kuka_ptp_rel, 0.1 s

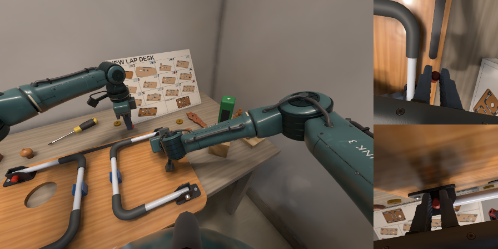R joints 88 6 -113 94 25 -57 -84, 536 101 34, 73 34 -59, -41 91 1, 13. L joints 88 37 -88 74 89 -90 -34, 559 229 83, -1 -1 -100, 95 32 -1, 14. Torso joints 262. Base. Head 0 40. Camera 114 0 459, 77 0 -64, 0 -100 0

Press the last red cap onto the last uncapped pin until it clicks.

R: PTP_REL {A1 -0.23, A2 -0.08, A3 0.00, A4 -1.49, A5 -0.49, A6 2.09, A7 -0.62}
R: GRIP(0.0)
L: GRIP(0.0)
